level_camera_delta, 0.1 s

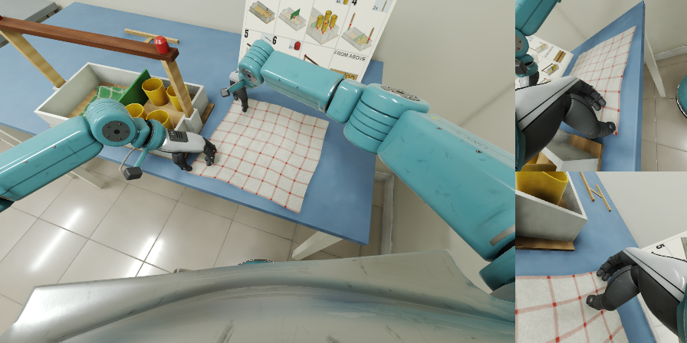R -54 475 512, 0 100 0, -39 0 92, 43, tips 15 18 124, 21 76 125, 4 76 125. L -160 475 277, 0 100 0, -92 0 -39, 37, tips 15 -20 124, 21 -73 125, 4 -73 125. Base. Camera 494, 0 88 47, 100 0 0

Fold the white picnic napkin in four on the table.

R500506500500500500501t500500500i500500500m500500500 L500506500500500500501t500500500i500500500m500500500
